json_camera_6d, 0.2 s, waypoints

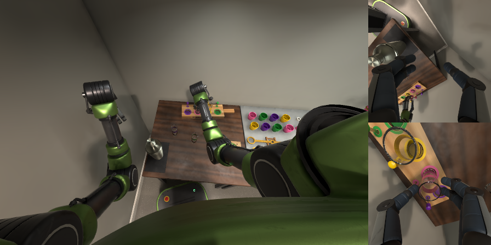R 104 -124 963, 0 50 87, -42 79 -46, 44, tips 0 -31 146, 12 31 147, -12 29 147. L -326 -35 669, 0 49 87, -66 -66 37, 56, tips 0 37 146, 12 -35 146, -12 -35 146. Base. Head -15 60. Camera 884, 0 -50 -87
{"right": {"position": [0.104, -0.124, 0.963], "rotation": [0.910, 0.361, -0.205, -0.415, 0.788, -0.455], "gripper": 0.044, "thumb": [0.000, -0.031, 0.146], "index": [0.012, 0.031, 0.147], "middle": [-0.012, 0.029, 0.147]}, "left": {"position": [-0.326, -0.035, 0.669], "rotation": [-0.753, 0.570, -0.327, -0.658, -0.656, 0.371], "gripper": 0.056, "thumb": [0.000, 0.037, 0.146], "index": [0.012, -0.035, 0.146], "middle": [-0.012, -0.035, 0.146]}, "base": [0.000, 0.000, 0.000], "head": [-0.269, 1.047]}

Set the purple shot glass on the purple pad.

{"right": {"position": [0.104, -0.124, 0.963], "rotation": [0.910, 0.361, -0.205, -0.415, 0.788, -0.455], "gripper": 0.046, "thumb": [0.000, -0.032, 0.145], "index": [0.012, 0.031, 0.147], "middle": [-0.012, 0.031, 0.147]}, "left": {"position": [-0.326, -0.035, 0.669], "rotation": [-0.753, 0.571, -0.327, -0.658, -0.656, 0.371], "gripper": 0.056, "thumb": [0.000, 0.037, 0.145], "index": [0.012, -0.036, 0.146], "middle": [-0.012, -0.036, 0.146]}, "base": [0.000, 0.000, 0.000], "head": [-0.268, 1.047]}
